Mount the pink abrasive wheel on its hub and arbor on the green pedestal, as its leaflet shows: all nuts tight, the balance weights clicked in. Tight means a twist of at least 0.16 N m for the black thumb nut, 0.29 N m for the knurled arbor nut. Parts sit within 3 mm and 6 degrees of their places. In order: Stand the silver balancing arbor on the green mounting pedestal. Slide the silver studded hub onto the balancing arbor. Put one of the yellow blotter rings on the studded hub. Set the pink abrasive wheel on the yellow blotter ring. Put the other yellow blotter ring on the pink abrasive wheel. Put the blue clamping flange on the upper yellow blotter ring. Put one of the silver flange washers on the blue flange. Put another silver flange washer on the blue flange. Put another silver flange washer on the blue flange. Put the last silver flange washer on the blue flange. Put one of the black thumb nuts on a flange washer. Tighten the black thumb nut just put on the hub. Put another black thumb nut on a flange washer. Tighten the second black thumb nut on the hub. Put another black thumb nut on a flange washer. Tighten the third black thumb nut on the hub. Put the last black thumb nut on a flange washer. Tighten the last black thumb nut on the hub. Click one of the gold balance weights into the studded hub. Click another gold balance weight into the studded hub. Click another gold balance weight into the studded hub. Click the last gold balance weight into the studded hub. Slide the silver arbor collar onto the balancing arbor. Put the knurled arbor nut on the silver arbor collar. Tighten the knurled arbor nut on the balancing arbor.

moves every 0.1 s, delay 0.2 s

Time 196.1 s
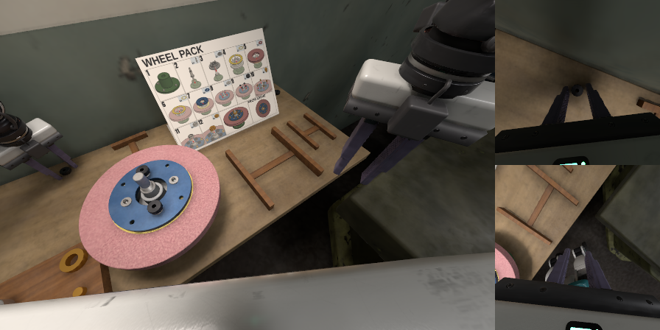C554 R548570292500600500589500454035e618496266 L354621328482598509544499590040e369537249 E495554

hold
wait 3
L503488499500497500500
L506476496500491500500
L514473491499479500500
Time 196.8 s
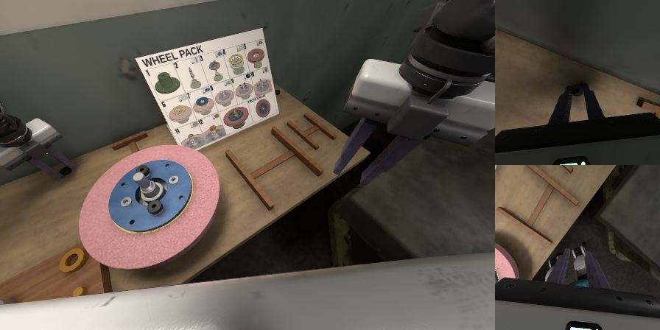C554 R548570292500600500589500454035e618496266 L354621328482598510544499590026e369537249 E495554

L522475487499468500500
L526478485499464500500
L527480484499463500500
L527482484500462500500
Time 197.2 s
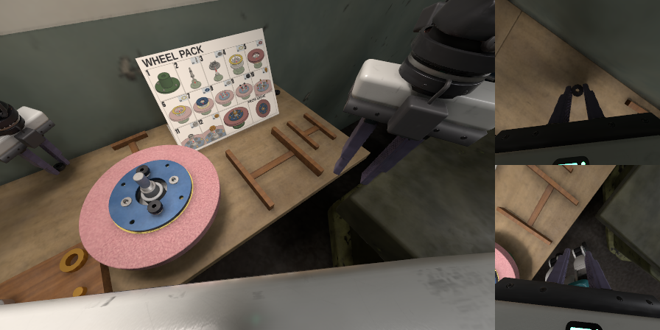C554 R548570292500600500589500454035e618496266 L361610324480598504515499599026e369534248 E495554

L527483484500462500500e503491506
L528484485500462499500
L528484485500462499500
L528484484499462499500
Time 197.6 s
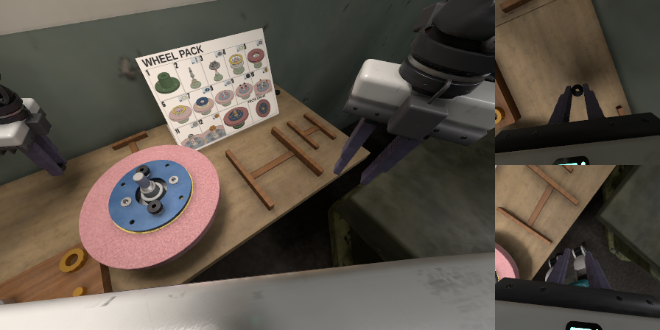C554 R548570292500600500589500454035e618496266 L373602317481598492458499591026e370531249 E495554

L528484485499462500500
L530485486500462500500
L530486485500462500500
L529487485500462499500
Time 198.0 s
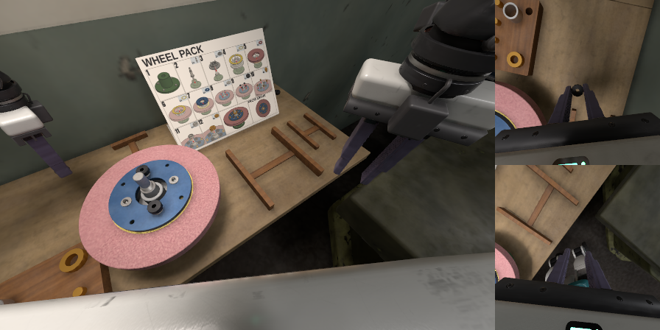C554 R548570292500600500589500454035e618496266 L385594310489598483415499553026e370529251 E495554

L530488486500462499500e498495494
L531489485499462499500
L531490486499462500500
L531491486499462500500
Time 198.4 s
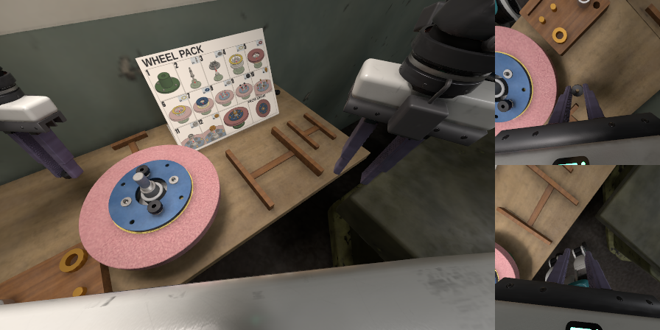C554 R548570292500600500589500454035e618496266 L399589304500598480400500497026e370528248 E495554

L532492486500462499500
L532493486500462499500
L531493487499462500500
L530493487499462500500
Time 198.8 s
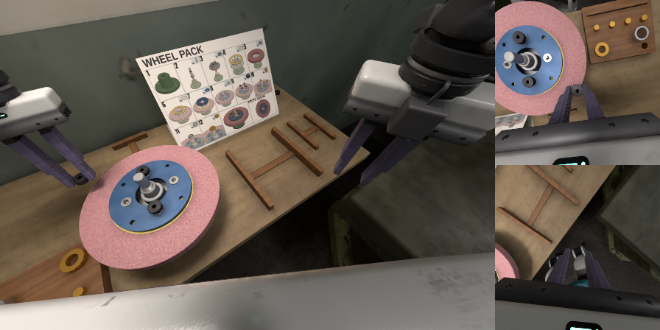C554 R548570292500600500589500454035e618496266 L413585298512598484419500442026e368527244 E495554

L530494488500463499500e498496490
L529496488500464499500e499495492
L526499489499467500500
L520505491499475499500
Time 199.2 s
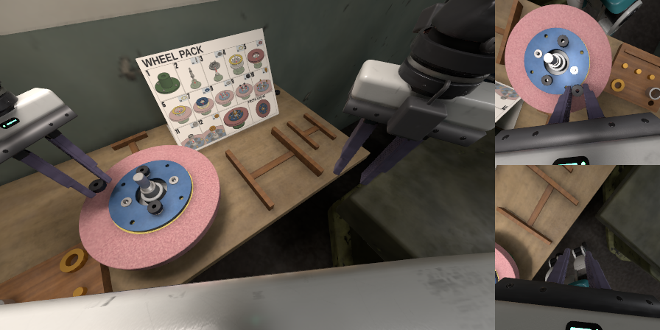C554 R548570292500600500589500454035e618496266 L427582292519598493464500407026e367527240 E495554

L513509494500483499500
L507507497500491499500
L502502499500497500500
hold
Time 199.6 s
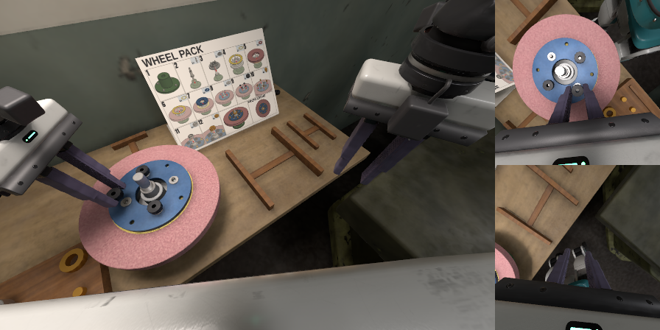C554 R548570292500600500589500454035e618496266 L436583288521598500503500400026e366526238 E495554

hold
L500503502499500500500
L499506502
L499507501
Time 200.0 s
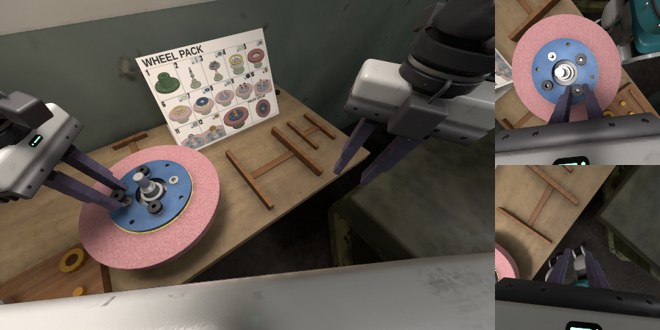C554 R548570292500600500589500454035e618496266 L437584288521598501506500400026e366526238 E495554

L500507500
hold
L500502500
hold
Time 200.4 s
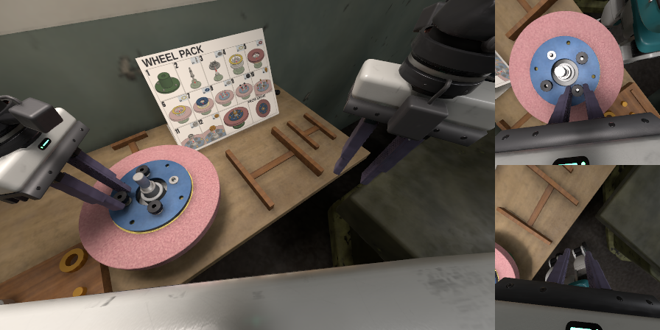C554 R548570292500600500589500454035e618496266 L437587288521598500506499400026e367527239 E495554

hold
L500500500
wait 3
L500500500500500500510
L500500500500500500509
hold
hold
L500500500500500501500
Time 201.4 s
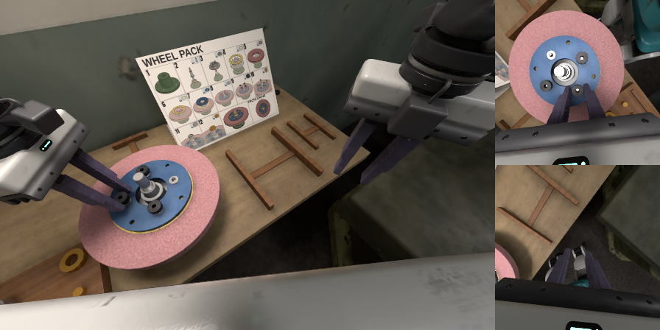C554 R548570292500600500589500454035e618496266 L436587288521598500506499400037e366527239 E495554

L500501500500500505500
L499501500499500508500
L499501500500501510500
L499500500500501510500
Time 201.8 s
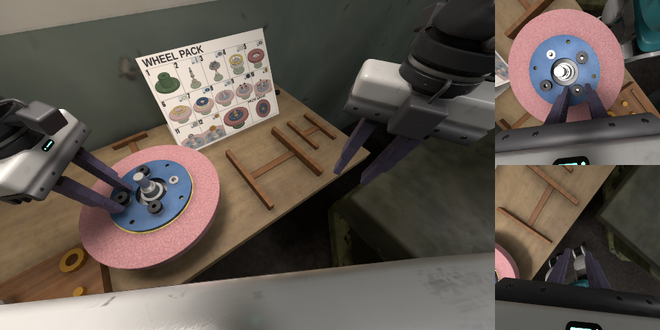C554 R548570292500600500589500454035e618496266 L436587288517598500506499400035e367526241 E495554

L499500500500500509500
L499500500500501507500
L500500500500504503500
L500500500500505500500
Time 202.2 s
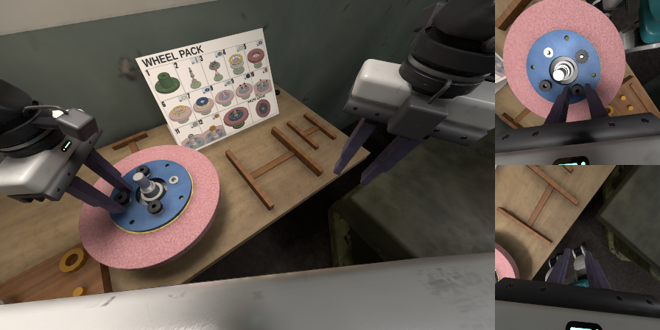C554 R548570292500600500589500454035e618496266 L436587288503600500505500400035e370523249 E495554

hold
hold
L501500500500500500465
hold
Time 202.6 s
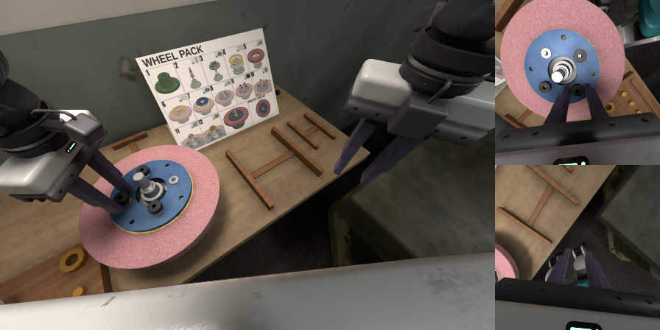C554 R548570292500600500589500454035e618496266 L436587288500600500500500400035e371522250 E495554

L500500500
hold
hold
hold
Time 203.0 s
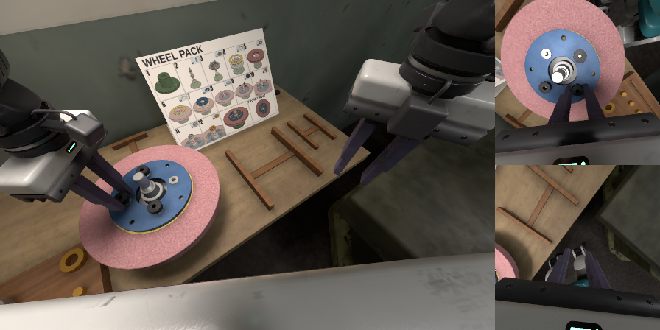C554 R548570292500600500589500454035e618496266 L436587288500600500500500400027e371522250 E495554

L500500500500524500500
L500500500500547500500
L500500500500554500500e500502501
L500500500500555500500
L500500500500556500500
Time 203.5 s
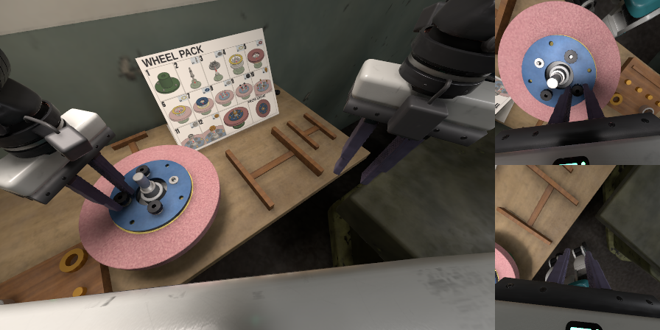C554 R548570292500600500589500454035e618496266 L436587288500600499465500406026e371523251 E495554

L499500499500555500500e500500499
L499500499500555500500
L499500499499555500500
L499500499499555500500
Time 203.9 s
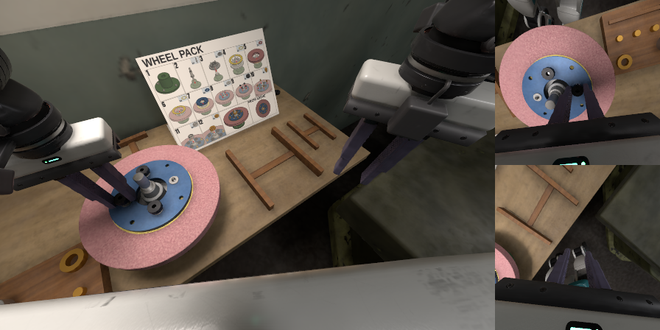C554 R548570292500600500589500454035e618496266 L436587288500600500406500465026e371524251 E495554

L499500499499555500500
L499500499499555500500e500500500
L499500499499556500500
L499500499499556500500
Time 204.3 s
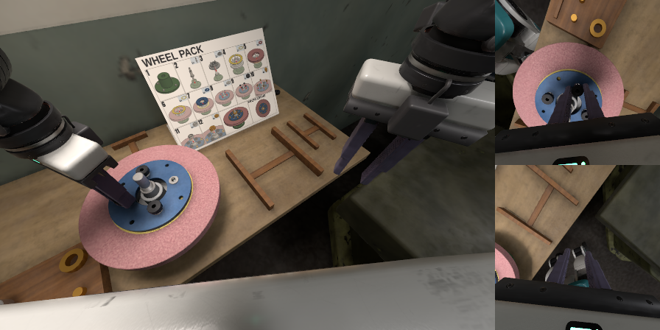C554 R548570292500600500589500454035e618496266 L436587288500600500412500547026e371526251 E495554

L499500499499555499500
L499500500499555500500e499501500
L499500500499555500500
L499500500499555500500
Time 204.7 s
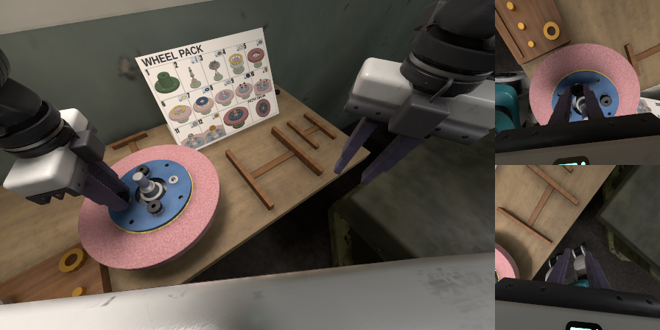C554 R548570292500600500589500454035e618496266 L436587288500600500478500598026e371526251 E495554

L499500500500555500500
L499500500500555500500e500500500
L499500500500555500500
L499500500500555500500
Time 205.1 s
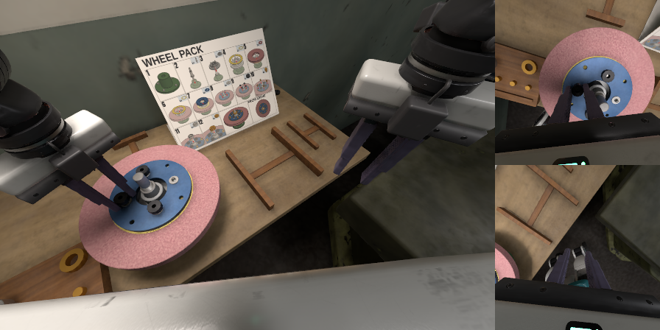C554 R548570292500600500589500454035e618496266 L436588288500600500559500581026e371528252 E495554

L499500500500555500500
L499500500500555500500e500501500
L499500500500555500500
L499500500500555500500
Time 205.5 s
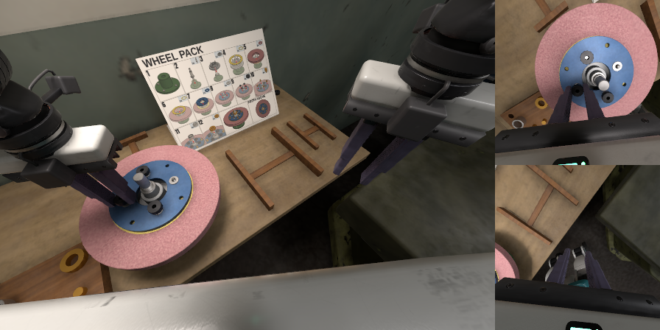C554 R548570292500600500589500454035e618496266 L436588288500600500600500509026e371529252 E495554

L499500500500552500510
L500500500500532500508
hold
L500499500500501500500
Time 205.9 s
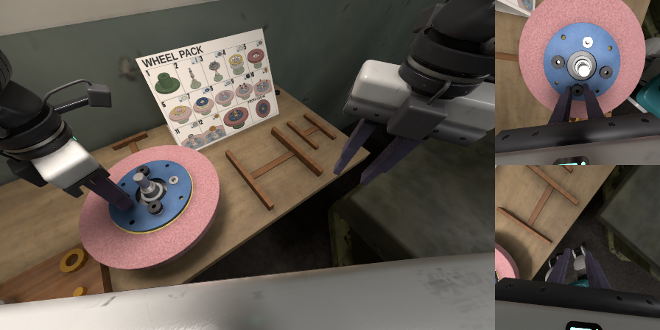C554 R548570292500600500589500454035e618496266 L436588288500600500574500432026e371530252 E495554

L500499500500496500500
L500500500500476500500e500496499
L500500500500454500500
L500500500500444500500
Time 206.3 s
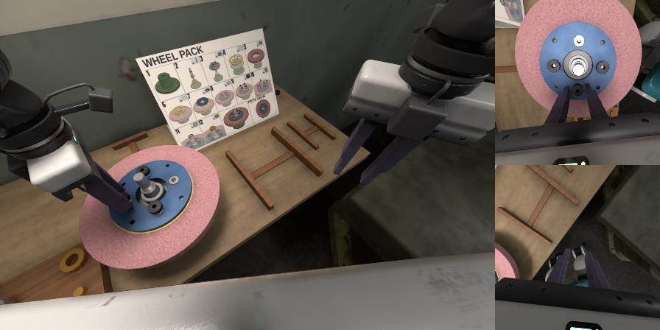C554 R548570292500600500589500454035e618496266 L436588288500600500569500427034e371531252 E495554

L500500500500442500500e500496499
L500500500500443500500
L500500500500443500500
L500500500500443500500
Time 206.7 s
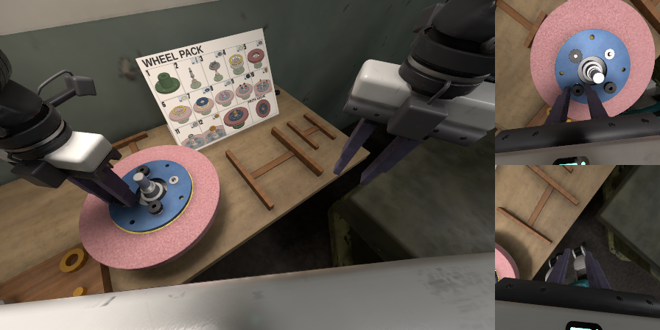C554 R548570292500600500589500454035e618496266 L436588288500600500600500498034e371529252 E495554

L500500500500443500500e500497499
L500500500500443500500
L500500500500442500500
L500500500500442500500e500494498
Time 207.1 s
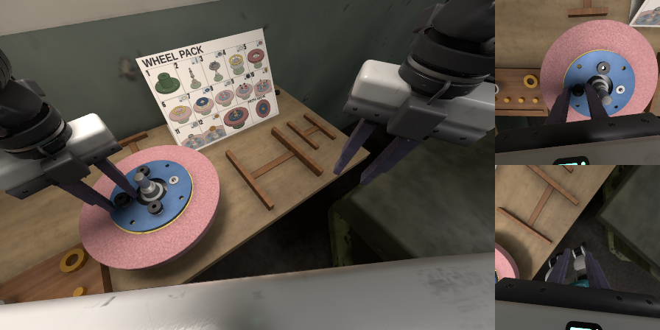C554 R548570292500600500589500454035e618496266 L436588288500600500565500576034e371528252 E495554

L500500500500443500500
L500500500500443500500
L500500500500443500500
L500500500500443501500
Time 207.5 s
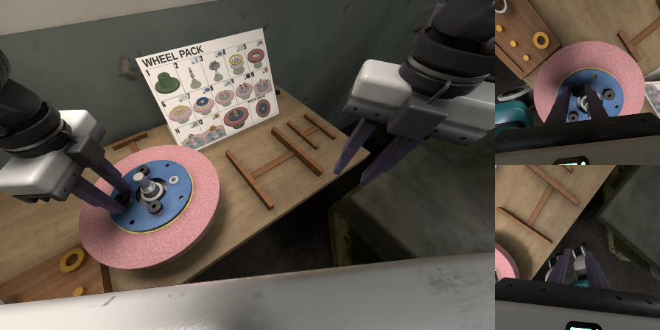C554 R548570292500600500589500454035e618496266 L436587288500600500482500598034e371526251 E495554

L500500500500443501500e500496500
L500500500500443500500
L500500500500443500500
L500500500500443501500e500496500
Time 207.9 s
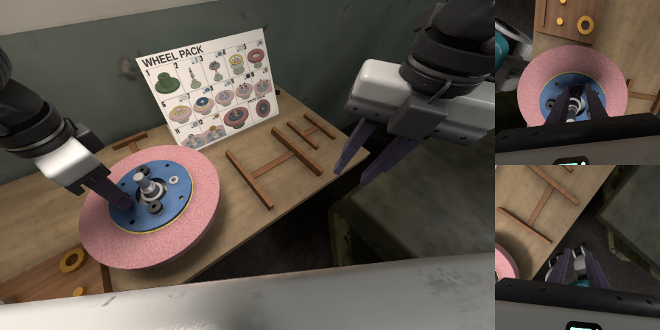C554 R548570292500600500589500454035e618496266 L436588288500600499413500548034e371525251 E495554

L500500500500443501500
R500500500 L501500500501443500500
L500500500501442500500e500497498
L500500500500442501500
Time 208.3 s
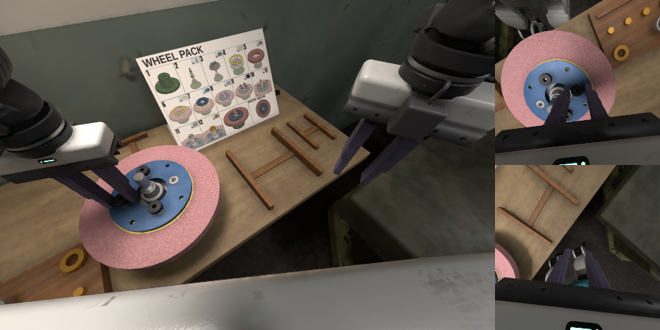C554 R548570292500600500589500454035e618496266 L436588288500600499407500463034e371524251 E495554

L500500500500443500500
L500500500500443500500e500495498
L500500500500447500465
L500500500500467500500
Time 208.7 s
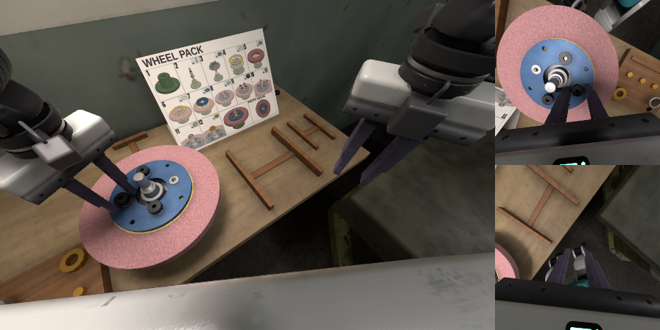C554 R548570292500600500589500454035e618496266 L436588288500600500470500405034e371523250 E495554

L500500500
hold
hold
hold
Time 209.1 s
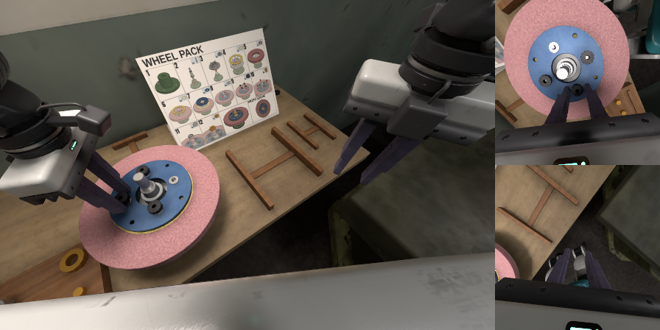C554 R548570292500600500589500454035e618496266 L436588288500600500521500402034e371522250 E495554

hold
hold
L500500500500524500500
L500500500500549500500
L500500500500557500500e501500501
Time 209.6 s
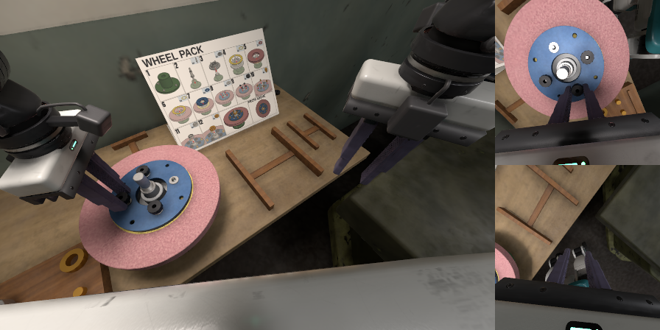C554 R548570292500600500589500454035e618496266 L436588288500600500515500401027e371522250 E495554

L500500500500557500500
L500500499500557500500
L500500499500557500500
L500500499499557500500
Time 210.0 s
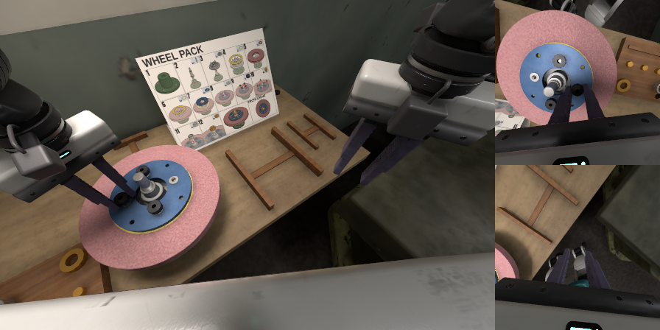C554 R548570292500600500589500454035e618496266 L436588288500600500435500424027e371523250 E495554

L500500499499558500500e500501501
L500500499500558500500
L499500499500557500500
L499500499499557500500
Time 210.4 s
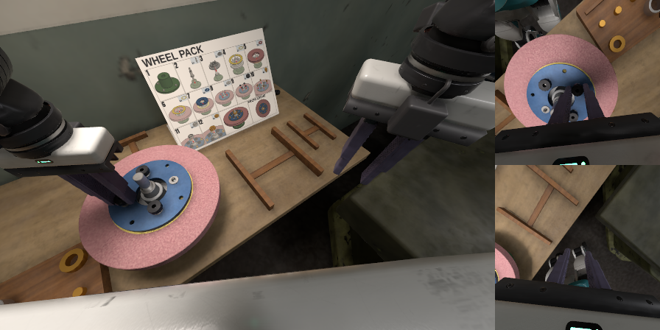C554 R548570292500600500589500454035e618496266 L436588288500600500400500503027e371524251 E495554

L499500499499557500500e499502500
L499500499499557500500
L498500499499557500500
L498500499499558500500e499501499
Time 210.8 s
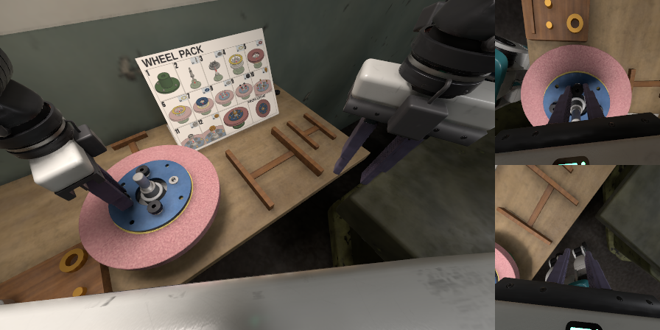C554 R548570292500600500589500454035e618496266 L436588288500600500439500579027e371526251 E495554

L498500499499558500500
L498500500499557500500
L498500500499557500500
L498500500500557500500e501499500
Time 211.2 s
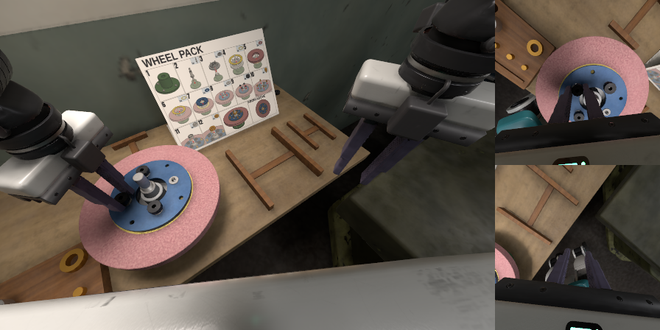C554 R548570292500600500589500454035e618496266 L436588288500600500523500597027e371527251 E495554

L498500500500557500500
L498500501500557500500
L499500501500557500500
L499500501500557500500
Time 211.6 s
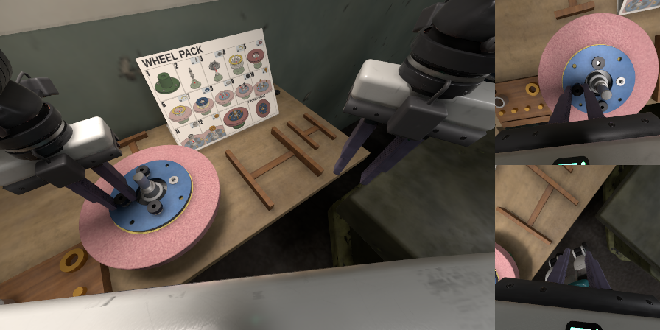C554 R548570292500600500589500454035e618496266 L436588288501600499590500544027e371528251 E495554

L499500501500557500500e500499500
L499500501500557500500
L500500501500553500510
L500500501500533499508
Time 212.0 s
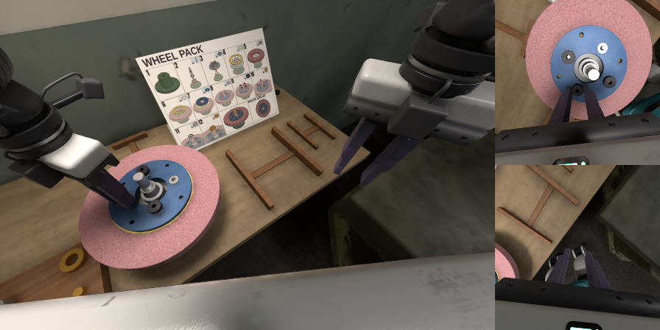C554 R548570292500600500589500454035e618496266 L436588288500600499591500458026e371529252 E495554

L500500501500511499500
hold
L500500500
hold
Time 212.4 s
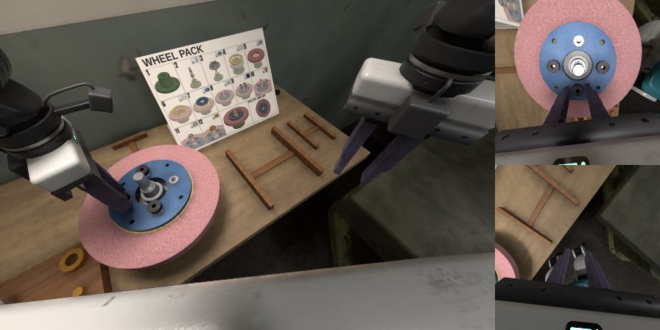C554 R548570292500600500589500454035e618496266 L436588288500600500567500426036e371530252 E495554

L500500499500496500500
L500500500500476500500
L500500500500454501500
L500500500500444501500e500495500
